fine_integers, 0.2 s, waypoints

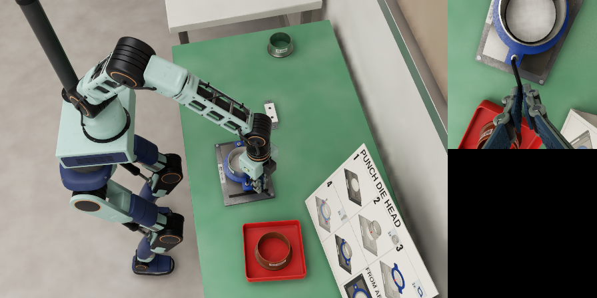R 483 -228 100, -1 -2 -100, 74 67 -2, 4. Base. Camera 446 -937 1446, -4 53 -85, 100 -6 -8
48291,-22817,10042,12721,28717,-412,435,0,0,0

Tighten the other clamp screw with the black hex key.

48291,-22818,9742,12717,28737,-414,0,4,-3,-1
